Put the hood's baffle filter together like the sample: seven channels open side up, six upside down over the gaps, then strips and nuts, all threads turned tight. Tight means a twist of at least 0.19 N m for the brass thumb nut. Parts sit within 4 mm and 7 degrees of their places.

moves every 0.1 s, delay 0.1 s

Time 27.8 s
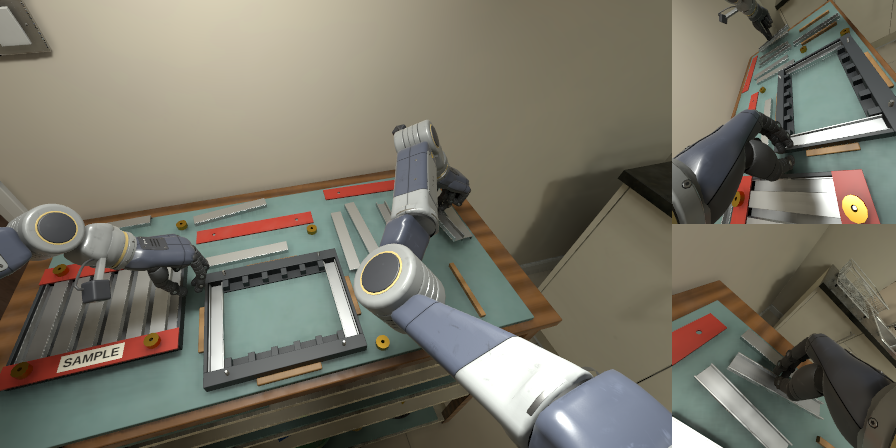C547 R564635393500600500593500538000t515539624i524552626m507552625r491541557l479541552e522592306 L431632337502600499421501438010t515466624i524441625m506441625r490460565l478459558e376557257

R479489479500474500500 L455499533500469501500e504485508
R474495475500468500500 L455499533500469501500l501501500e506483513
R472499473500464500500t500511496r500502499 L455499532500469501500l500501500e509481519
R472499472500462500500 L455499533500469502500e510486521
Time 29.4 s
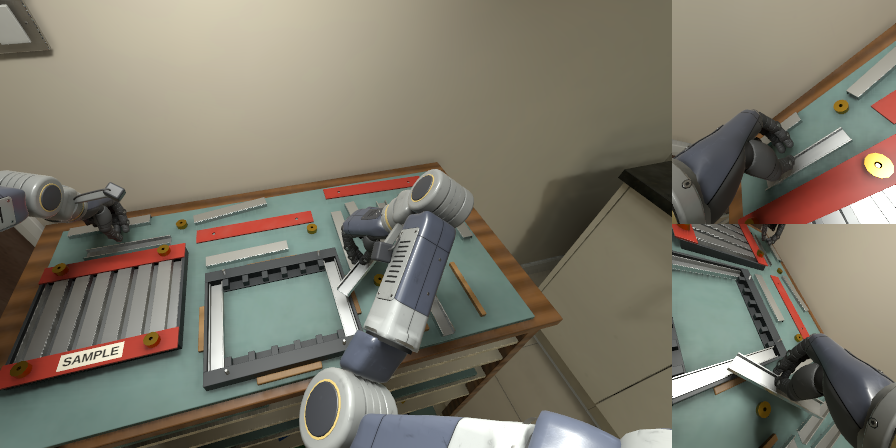C547 R512630348501600501417500556000t515540624i524552626m507552625r490543556l478542551e506612275 L383635373500600500523499403010t515466624i524441625m506441625r490460566l479461560e385549276

R477500478499471501500e501500502
R483500483499479501500e500499502
R487499487499482500500e486485501
R488499488499483500500e468464500
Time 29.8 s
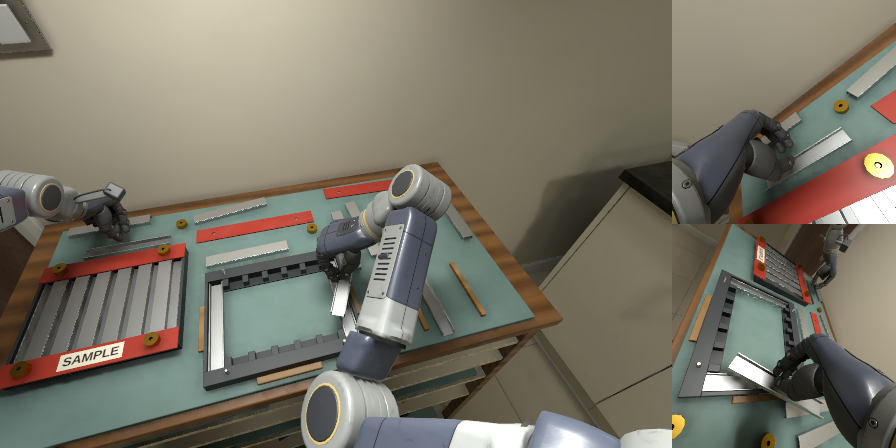C547 R503630339500600501402500518000t515540624i524552626m507552625r490543556l478542551e506612275 L383635373500600500522499403010t515466624i524441625m506441625r490460566l479461560e385549276

R484500484499480500500e461451497
R480500480500476500500e466450496
R483503483500478500500e478463496
R489508488500485500500e489480497
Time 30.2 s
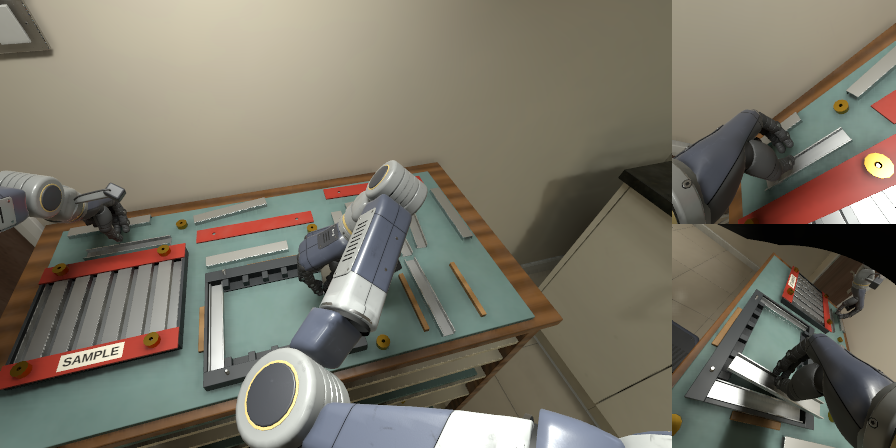C547 R495630332500600500401500486000t515540624i524552626m507552625r490543556l478542551e492594273 L383635373500600500522499403010t515466624i524441625m506441625r490460566l479461560e385549276

R495511494500492500500e495491498
R500511497e498496500
R501508499500499500500e500499501
Re501501501
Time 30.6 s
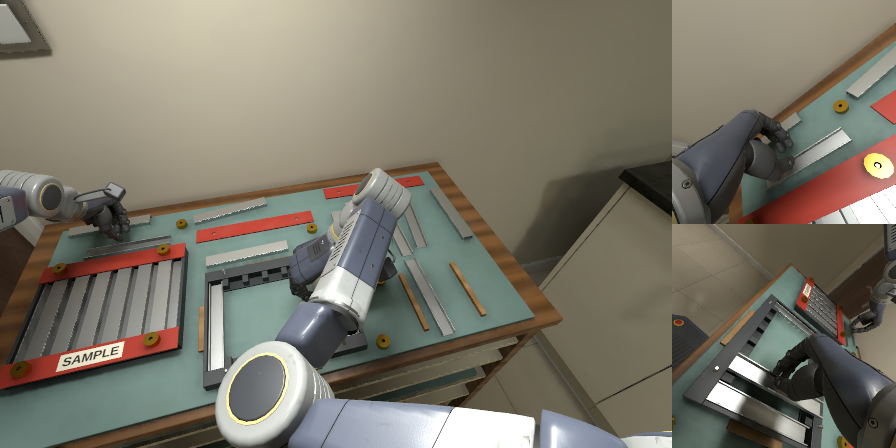C547 R492635330500600500403500476000t515539624i524552626m507552625r490543556l478542551e488589272 L383635373500600500522499403010t515466624i524441625m506441625r490460566l479461560e385549276

hold
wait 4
R502500499 L502498499
hold
hold
